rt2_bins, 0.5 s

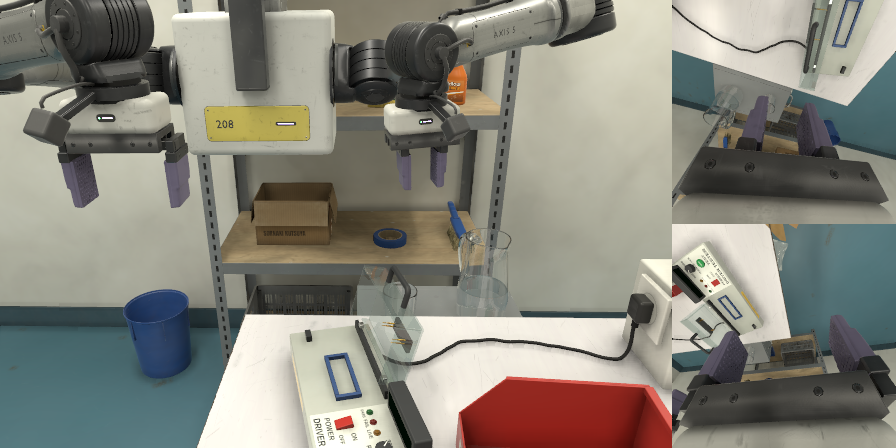R 586 -47 380, 0 0 -100, 0 -100 0, 94. L 398 291 334, -2 5 -100, 13 -99 -5, 35. Camera 1113 200 569, -92 -4 -40, -4 100 -2

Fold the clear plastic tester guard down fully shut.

0 128 128 128 128 128 128 0 153 104 67 134 128 143 163
